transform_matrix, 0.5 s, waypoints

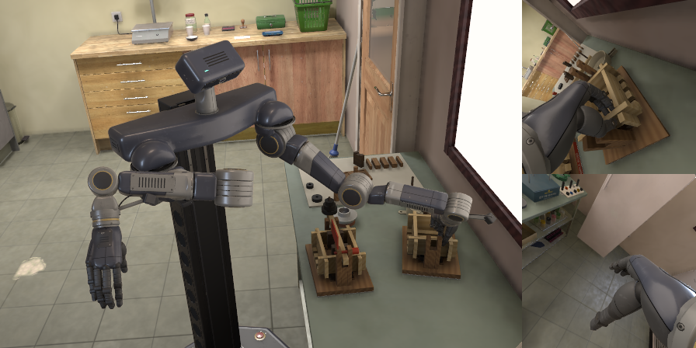R 322 -440 1151, 0 0 -100, 85 -53 0, 96, tips 15 -12 123, 21 106 124, 4 106 125, -13 107 122, -28 104 102. L 504 549 890, -12 -5 -99, 64 -77 -4, 8, tips 14 -36 124, 24 -59 125, 5 -59 125, -10 -38 58, -22 -42 51. Base. Camera 1273 -689 1908, -72 50 -48, 60 80 -7
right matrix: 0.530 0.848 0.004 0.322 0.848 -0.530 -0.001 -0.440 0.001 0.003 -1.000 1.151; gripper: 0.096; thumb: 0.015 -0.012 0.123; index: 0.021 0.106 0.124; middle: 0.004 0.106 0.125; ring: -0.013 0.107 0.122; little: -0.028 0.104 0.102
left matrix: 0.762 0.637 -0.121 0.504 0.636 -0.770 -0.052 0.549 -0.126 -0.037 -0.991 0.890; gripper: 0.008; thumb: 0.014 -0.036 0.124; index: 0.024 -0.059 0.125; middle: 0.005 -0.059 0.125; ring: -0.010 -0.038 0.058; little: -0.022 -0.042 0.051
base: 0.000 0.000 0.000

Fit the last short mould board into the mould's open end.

right matrix: 0.528 0.849 0.004 0.322 0.849 -0.528 -0.001 -0.439 0.001 0.004 -1.000 1.151
left matrix: 0.768 0.630 -0.113 0.503 0.628 -0.776 -0.057 0.551 -0.124 -0.028 -0.992 0.901; gripper: 0.016; thumb: 0.014 -0.032 0.124; index: 0.023 -0.064 0.125; middle: 0.005 -0.063 0.125; ring: -0.010 -0.039 0.058; little: -0.021 -0.042 0.051
